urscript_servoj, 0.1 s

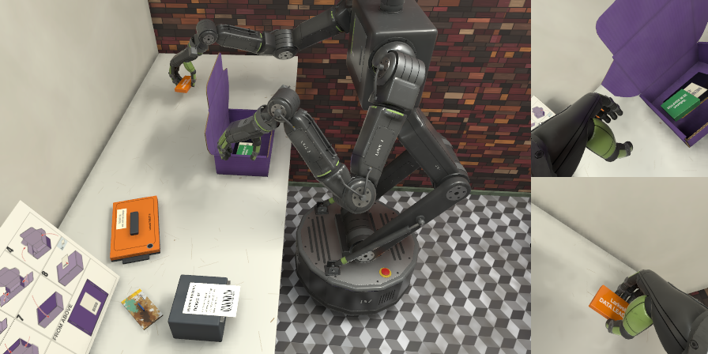R joints 53 20 -28 70 18 -78 31, 670 -249 883, 2 1 -100, 97 -24 2, 41, tips 15 13 124, 21 69 125, 4 68 125, -12 68 122, -28 90 109. L joints 23 34 1 127 44 -99 9, 451 259 952, 9 -3 -100, -95 30 -9, 52, tips 15 -13 124, 21 -80 125, 4 -80 125, -13 -80 122, -27 -83 109. Torso joints 395. Base. Camera 402 1178 1711, -1 -73 -68, -100 4 -2
servoj([0.9184, 0.3451, -0.4840, 1.2147, 0.3096, -1.3678, 0.5359]) # right
rq_move(146) # right
set_thumb([0.015, 0.013, 0.124]) # right
set_index([0.021, 0.069, 0.125]) # right
set_middle([0.004, 0.068, 0.125]) # right
set_ring([-0.012, 0.068, 0.122]) # right
set_little([-0.028, 0.090, 0.109]) # right
servoj([0.4031, 0.5889, 0.0120, 2.2098, 0.7740, -1.7293, 0.1522]) # left
rq_move(117) # left
set_thumb([0.015, -0.013, 0.124]) # left
set_index([0.021, -0.080, 0.125]) # left
set_middle([0.004, -0.080, 0.125]) # left
set_ring([-0.013, -0.080, 0.122]) # left
set_little([-0.027, -0.083, 0.109]) # left
set_torso([0.395])
set_base([0.000, 0.000, 0.0000])

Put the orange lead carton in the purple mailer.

servoj([0.8824, 0.4238, -0.4401, 1.4477, 0.3977, -1.5050, 0.4801]) # right
rq_move(185) # right
set_thumb([0.014, 0.028, 0.122]) # right
set_index([0.021, 0.061, 0.124]) # right
set_middle([0.005, 0.065, 0.124]) # right
set_ring([-0.012, 0.065, 0.121]) # right
set_little([-0.027, 0.090, 0.109]) # right
servoj([0.4027, 0.5891, 0.0121, 2.2113, 0.7738, -1.7299, 0.1531]) # left
set_index([0.021, -0.081, 0.125]) # left
set_ring([-0.013, -0.081, 0.122]) # left
set_little([-0.028, -0.082, 0.109]) # left
set_base([0.000, 0.000, -0.0001])
